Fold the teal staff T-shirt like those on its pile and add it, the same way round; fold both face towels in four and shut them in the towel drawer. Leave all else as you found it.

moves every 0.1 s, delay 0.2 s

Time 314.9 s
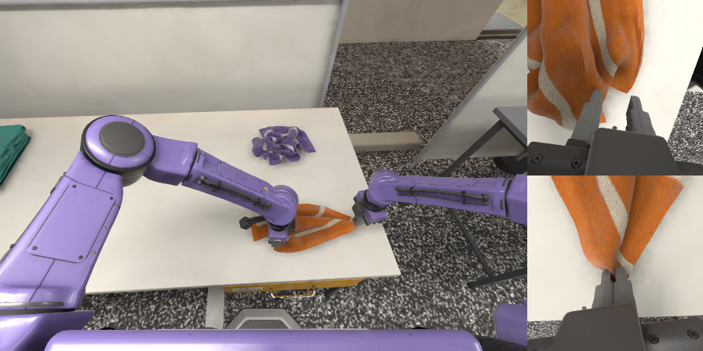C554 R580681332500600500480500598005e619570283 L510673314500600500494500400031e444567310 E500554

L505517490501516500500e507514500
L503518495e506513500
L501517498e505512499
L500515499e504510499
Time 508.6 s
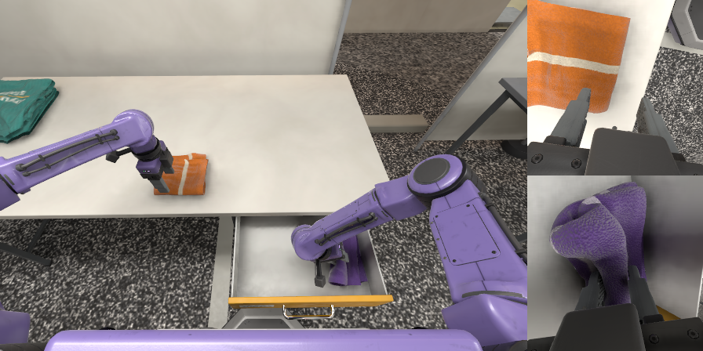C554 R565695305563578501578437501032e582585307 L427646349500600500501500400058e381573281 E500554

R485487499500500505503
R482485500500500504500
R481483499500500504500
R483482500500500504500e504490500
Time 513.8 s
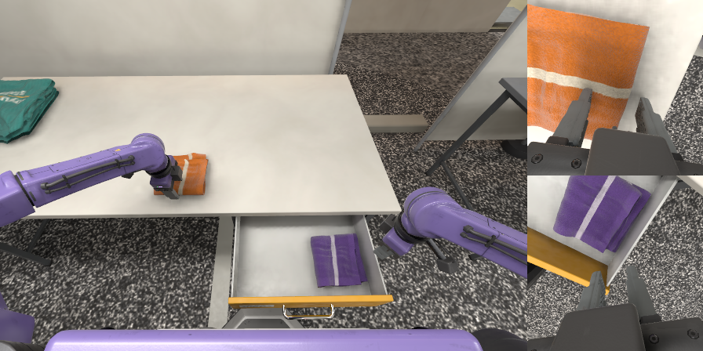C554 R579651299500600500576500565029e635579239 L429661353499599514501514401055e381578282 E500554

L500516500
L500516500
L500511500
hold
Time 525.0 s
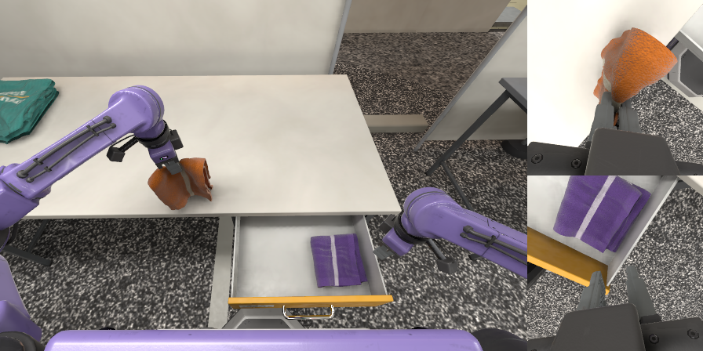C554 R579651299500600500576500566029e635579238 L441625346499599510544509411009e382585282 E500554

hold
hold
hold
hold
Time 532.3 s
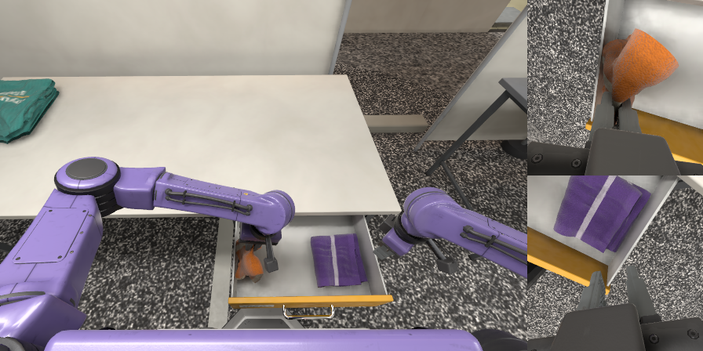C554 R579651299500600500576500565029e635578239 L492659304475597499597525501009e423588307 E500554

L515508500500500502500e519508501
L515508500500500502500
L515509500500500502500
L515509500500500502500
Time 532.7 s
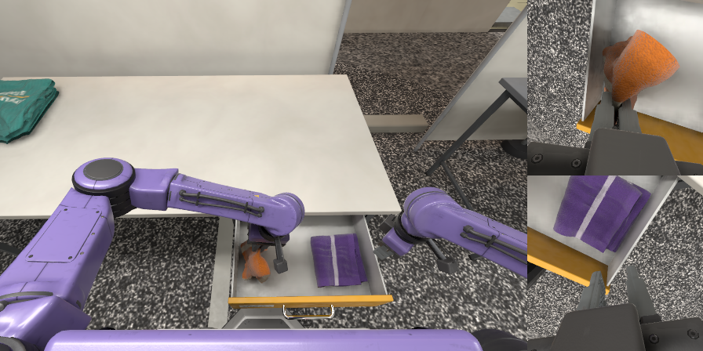C554 R579651299500600500576500566029e635578239 L497662304473596499596527501009e429589308 E500554

L515509500
L516509500500500502500
L516509500e520508498
L516510500500500502500
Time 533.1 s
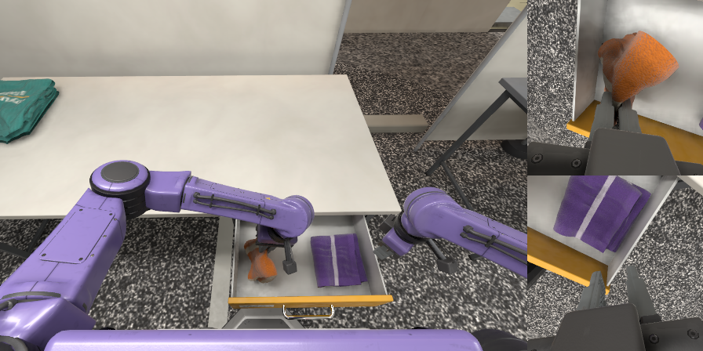C554 R579651299500600500576500565029e635578239 L501665304471596499596529501009e435591308 E500554

L516510500
L516511500501500502500
L516512500
L517513500501500502500
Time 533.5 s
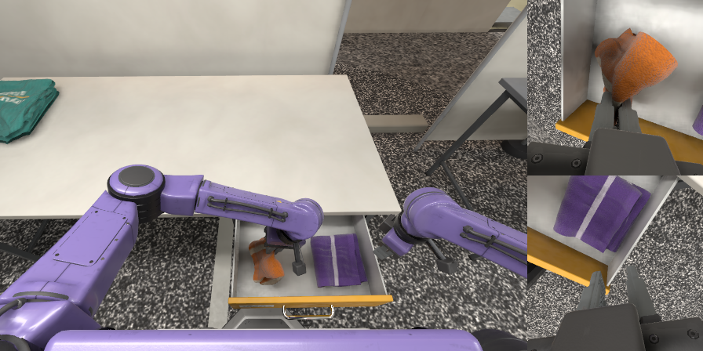C554 R579651299500600500576500565029e635578239 L506668304470595499595530501009e441593307 E500554

L517514500e521512494
L518515500500500502500
L518516500
L518517500
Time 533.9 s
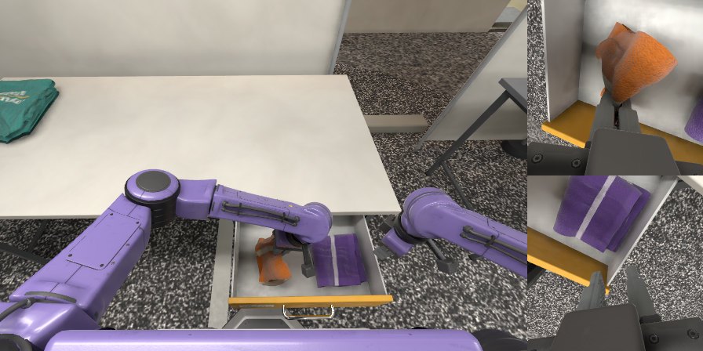C554 R579651299500600500576500566029e635578239 L512672304468595499595532501009e448595306 E500554

L517518500500500501500
L516519500500500502500
L515518500e520513488
L514518500
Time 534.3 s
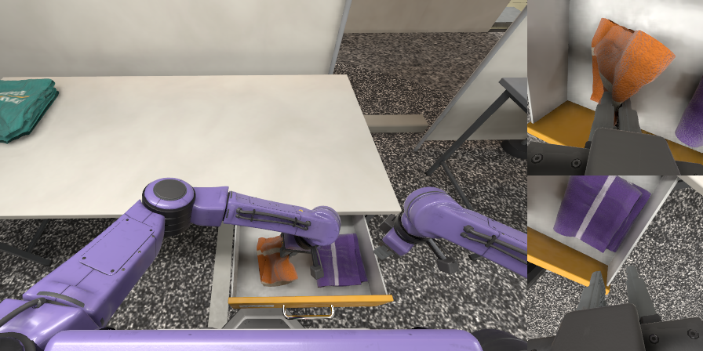C554 R579651299500600500576500565029e635578239 L517677304467594499594533501009e455599304 E500554

L513517500
L512517500
L510516500
L509516500
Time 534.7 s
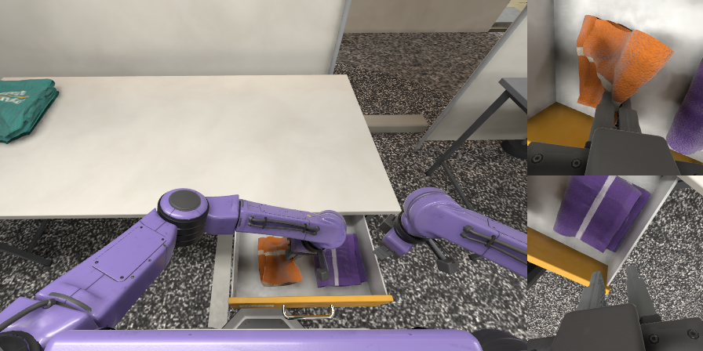C554 R579651299500600500576500565029e635578239 L522683304466594499594534501009e461603300 E500554

L509516500
L508516500
L507515500e510510489
L505511500
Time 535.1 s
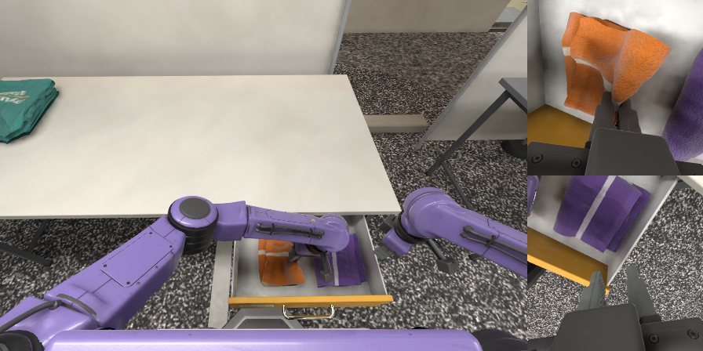C554 R579651299500600500576500565029e635578239 L525689304466594499594534501009e466606296 E500554

hold
hold
hold
hold
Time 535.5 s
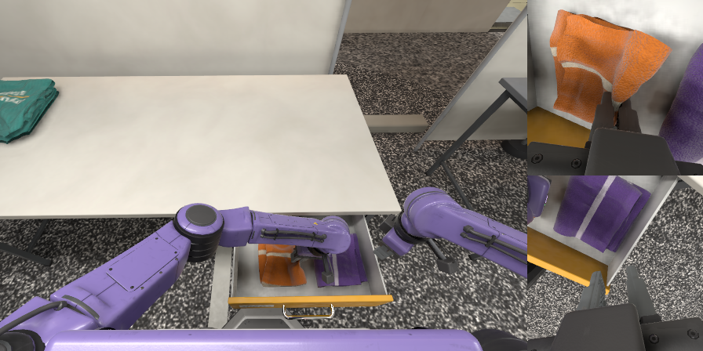C554 R579651299500600500576500566029e635578239 L526692304466594499594534501009e468608294 E500554

L497504500
L495508500
L493510500
L492509500
L491506500500500502500
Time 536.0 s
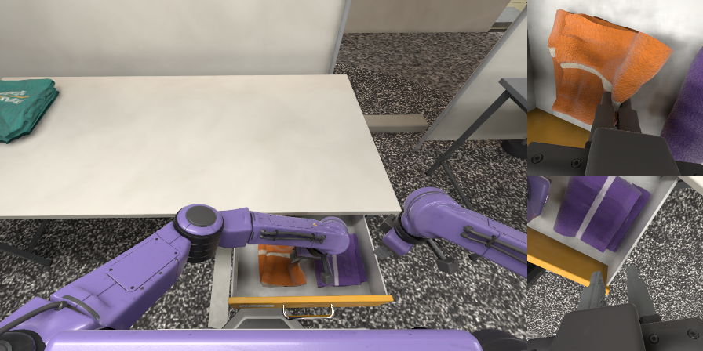C554 R579651299500600500576500565029e635578239 L525693304466594499594534501009e468608294 E500554

L490504500500500503500
L489503500500500505500
L488502500500500505500
L488502500500500505500
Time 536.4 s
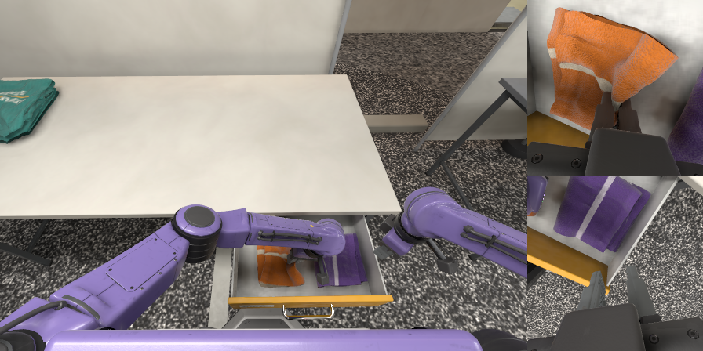C554 R579651299500600500576500565029e635578239 L523695304465594499594535501009e467609294 E500554

L488502500500500505500
L488502500500500505500
L487501500500500506500e498503498
L487501500500500506500
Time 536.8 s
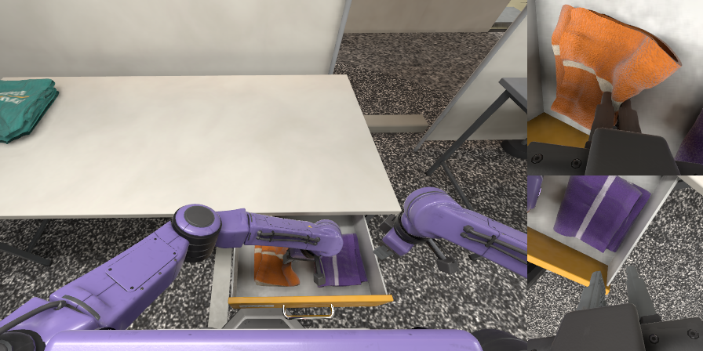C554 R579651299500600500576500565029e635578239 L519696304460592499592540501009e466609294 E500554

L486501499500500506500
L486501500500500505500
L485501499500500505500
L485501500500500505500
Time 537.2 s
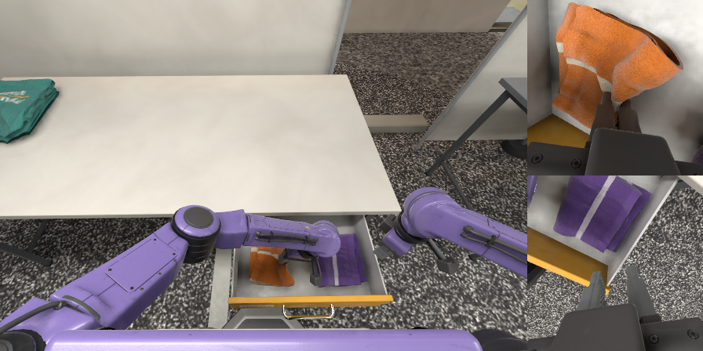C554 R579651299500600500576500565029e635578239 L516696304455589499589545501009e466610294 E500554

L484501500500500505500
L484501500500500505500
L484500500500500505500
L488500499
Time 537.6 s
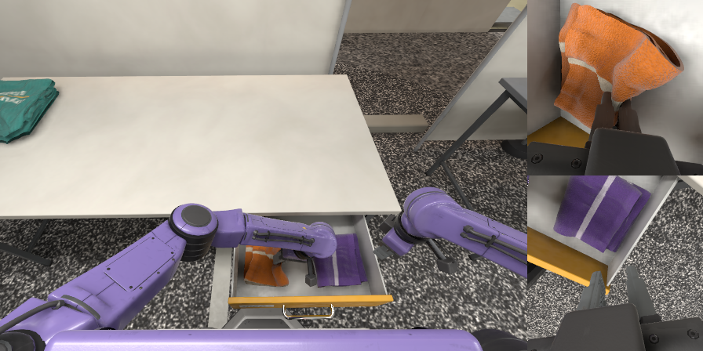C554 R579651299500600500576500565029e635578239 L511696304451587499587549501009e464610295 E500554

hold
hold
hold
L499500500500500501500
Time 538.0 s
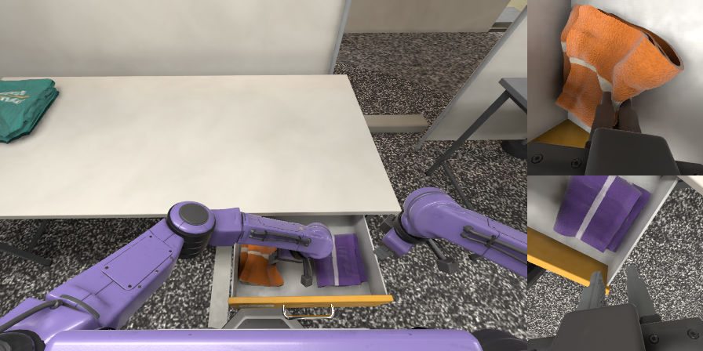C554 R579651299500600500576500565029e635578239 L508696304448586499586552501009e463609296 E500554

hold
L499500500500500500510
L500499500500500499507
L500498500500500498516
L500495500e493500503
L500494501500500498515
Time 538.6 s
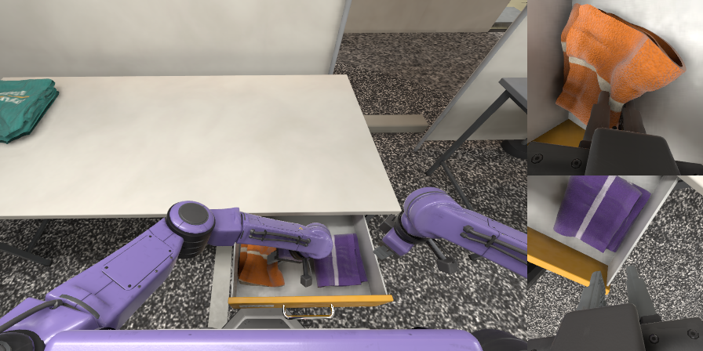C554 R579651299500600500576500566029e635578239 L507696304448586499586552501016e462609296 E500554

L502491500500500497500
L505489500500500495500
L509487500500500495500
L512486500500500495503
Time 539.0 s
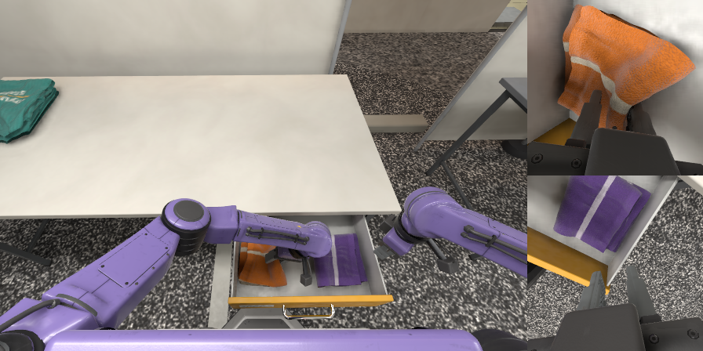C554 R579651299500600500576500566029e635578239 L508694304451587499587549501033e460608297 E500554

L515483500500500495500
L515481500500500494500
L513480500500500494500e495492505
L509479500500500494503e491492506
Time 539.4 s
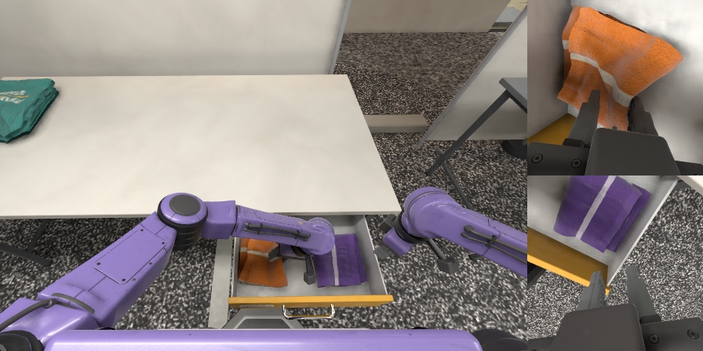C554 R579651299500600500576500565029e635578239 L511689304456590499590544501036e459606299 E500554

L503477500499502493500e483492508
L497476500499504491500
L490473500498505489500
L484471500498506489504
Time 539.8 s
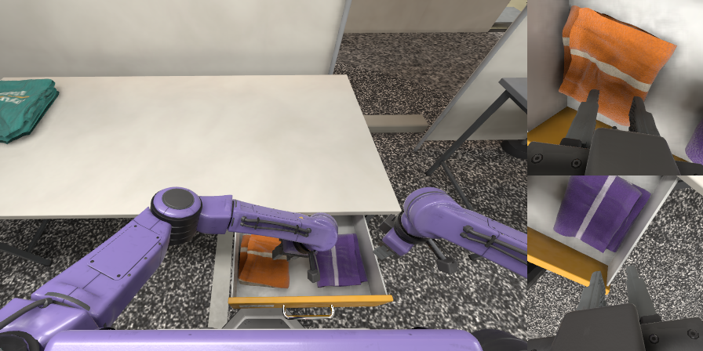C554 R579651299500600500576500565029e635578239 L514683304462593499593538500039e457603301 E500554

L478469500498506489500e451487511
L475469500498507489500e448489507
L473471500498507489500e445491503
L472474499498507489503e446491499
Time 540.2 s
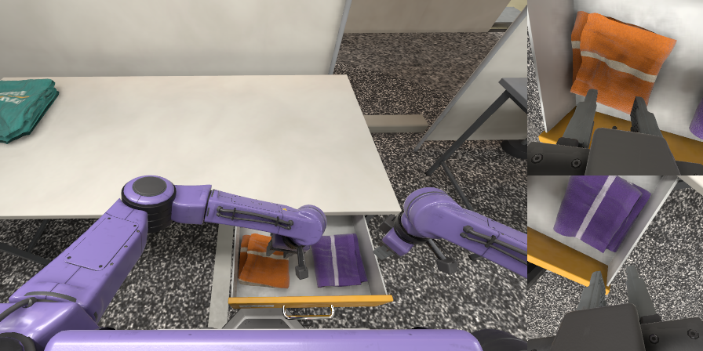C554 R579651299500600500576500566029e635578239 L509674304474596500596526494043e445599305 E500554

L471477500498509491500e451493496
L471479500498512494500
L471481501499514496500
L470482501499515497504
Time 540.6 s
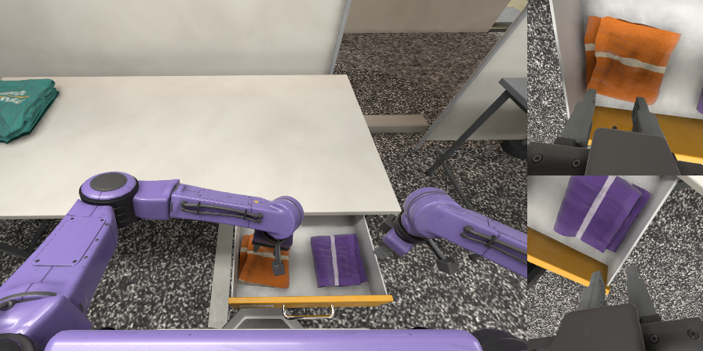C554 R579651299500600500576500565029e635578239 L501666304485599500598515485046e428596305 E500554

L469483502499515498500e463491491
L468484503499515498500e462493488
L467484504499515498500e461495485
L466484504498515498503
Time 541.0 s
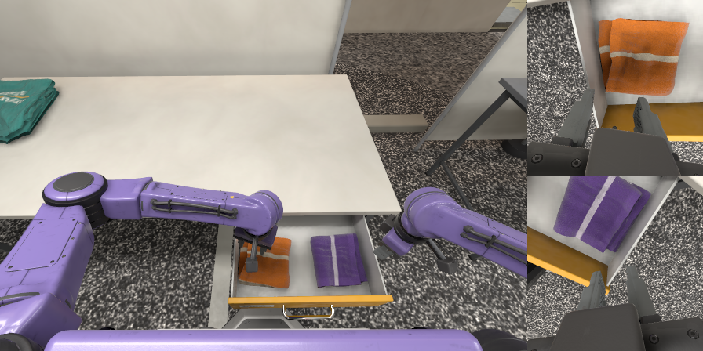C554 R579651299500600500576500566029e635578239 L492660305489599501595511469050e416593303 E500554

L464485505498516498500
L463485506498516497500
L461487506499516497500e460493474
L460488507499515497503e461494471
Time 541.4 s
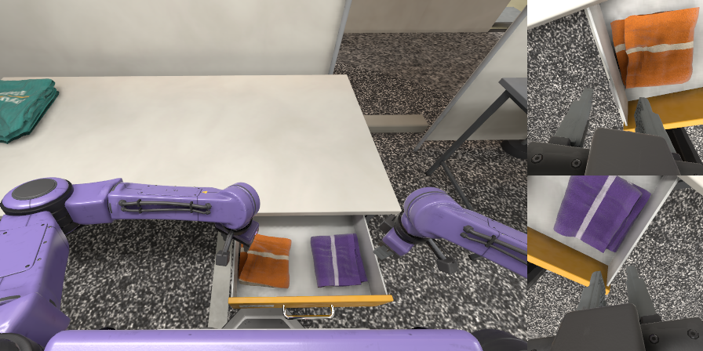C554 R579651299500600500576500565029e635578239 L481655306492600501588508454053e404591299 E500554

L459489507499515498500e462494469
L458490508499515498500e464493467
L457491508499515498500
L456492509499515497504
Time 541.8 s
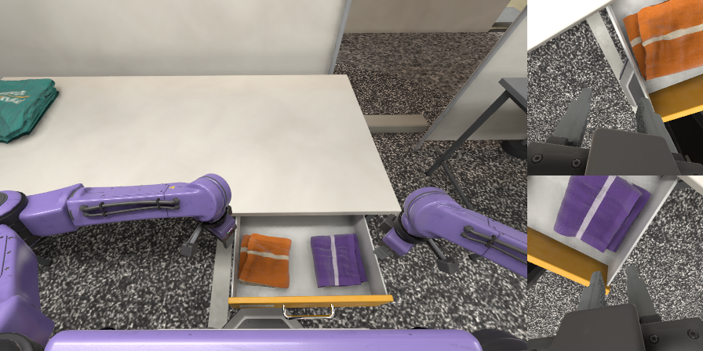C554 R579651299500600500576500565029e635578239 L469651308495600501580504440056e391589290 E500554

L454494509499515497500
L456496509499515497500
L467497506
L481498504
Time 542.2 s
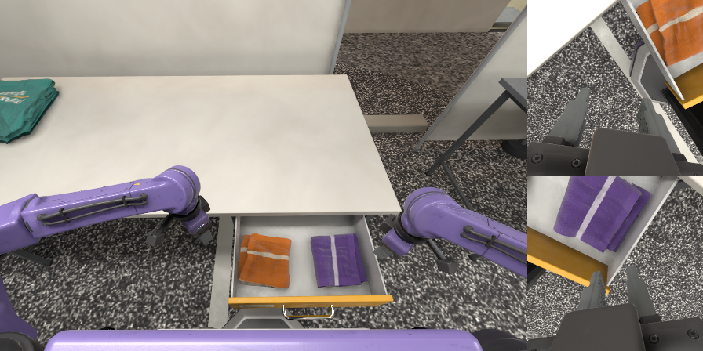C554 R579651299500600500576500565029e635578239 L455649311499600500569501428060e381586279 E500554

L492499501500503500500
hold
hold
hold
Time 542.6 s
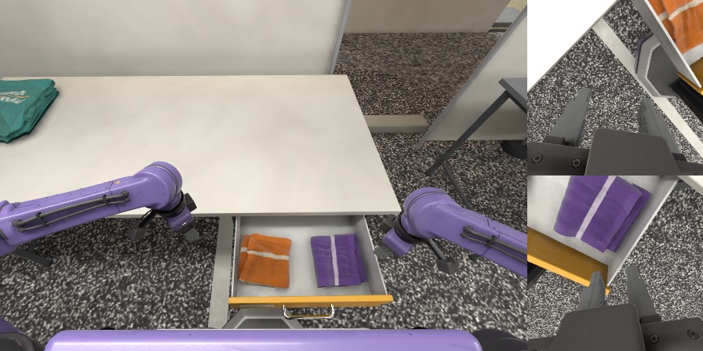C554 R579651299500600500576500565029e635578239 L449648312500600500563500422060e376584272 E500554

hold
R500495500e500496499 L500495500e501498500
R500487500e500488499 L500487500e501490500
R500477500e500479499 L500477500e501480501
R500469500e500475498 L500469500e500473501
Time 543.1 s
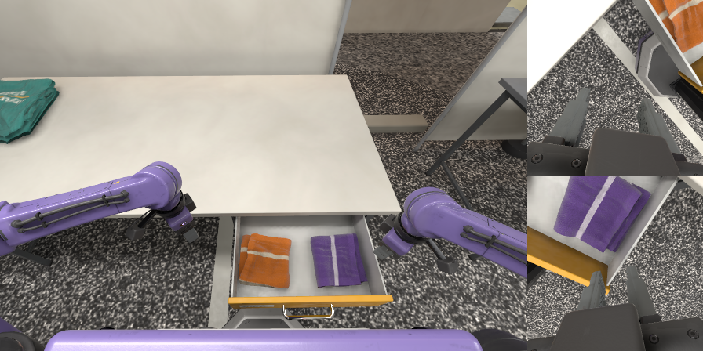C554 R579651299500600500576500566029e635579239 L448648312500600500563500422060e376584271 E500554

R500469500e500475498 L500469500e500472501
R500471500e500475499 L500471500e500473500
R500472500e500474499 L500472500e501473501
R500473500e500472500 L500473500e501473501
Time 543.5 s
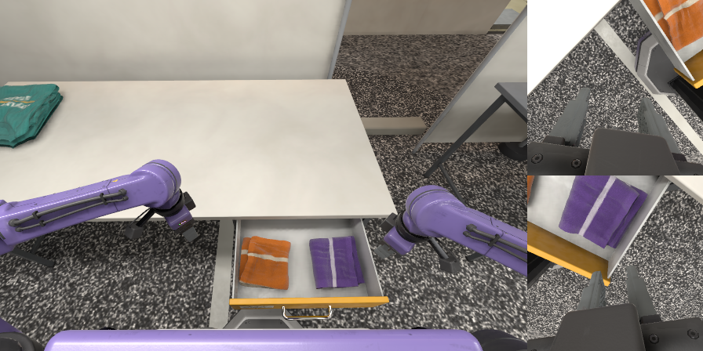C554 R579649299500600500576500565029e635579238 L449647312500600500563500422060e376584272 E500554

R500476500e500472501 L500476500e501475501
Re500476502 L500484500e501481501
R500492500
hold
